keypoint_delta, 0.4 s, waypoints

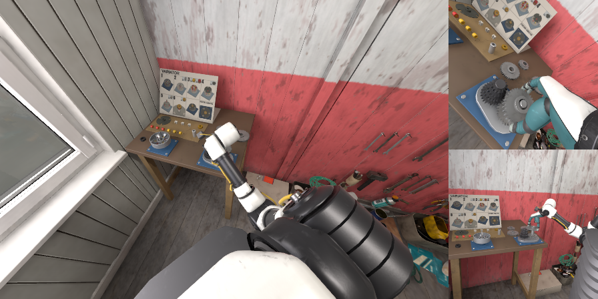R -2 560 500, -3 100 1, 2 -1 100, 80, tips 15 0 125, 23 95 127, 6 95 125, -10 43 56, -22 41 51. Base. Head -36 48. Camera 1490, 1 75 66, 100 -1 0

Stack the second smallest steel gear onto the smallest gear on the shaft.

R500533500500500516500500486t501532498i499486501m500483499r500499500l500500500 B500500500
